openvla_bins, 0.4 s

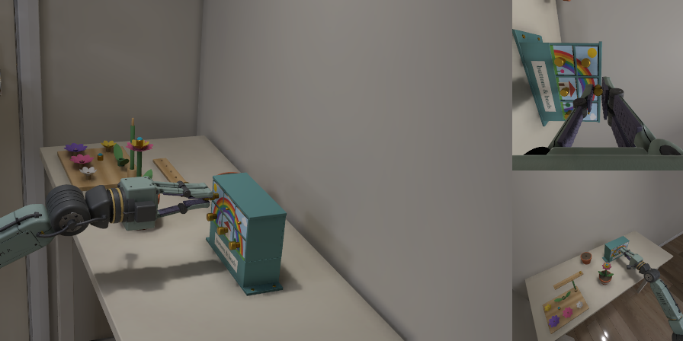R -105 50 1400, 91 -8 40, 9 -92 -38, 13. Base. Camera 746, 8 -92 -39

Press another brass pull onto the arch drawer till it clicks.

141 145 127 129 129 126 0 128 128 128
